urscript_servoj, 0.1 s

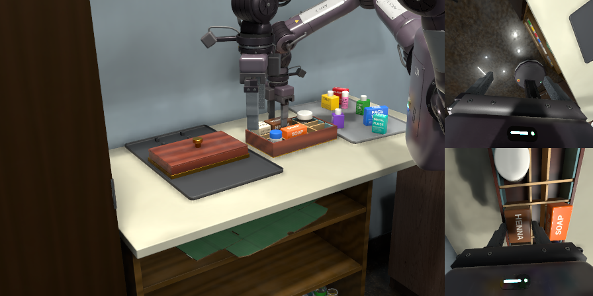R joints -39 128 14 94 -57 26 78, 475 -450 69, 0 0 -100, -66 75 0, 55. L joints 159 27 -140 96 -81 56 135, 464 227 330, 0 0 -100, 0 -100 0, 110. Torso joints 702. Base. Camera 345 1234 682, 17 -91 -39, -99 -17 -4
servoj([-0.6724, 2.2302, 0.2397, 1.6324, -0.9900, 0.4621, 1.3613]) # right
rq_move(127) # right
servoj([2.7745, 0.4747, -2.4501, 1.6704, -1.4133, 0.9699, 2.3601]) # left
rq_move(0) # left
set_torso([0.702])
set_base([0.000, 0.000, 0.0000])

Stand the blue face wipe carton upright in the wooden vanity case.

servoj([-0.6297, 2.2318, 0.2305, 1.6404, -1.0190, 0.4803, 1.3505]) # right
rq_move(53) # right
servoj([2.7759, 0.4763, -2.4499, 1.6725, -1.4136, 0.9693, 2.3606]) # left
set_base([0.000, 0.000, -0.0002])
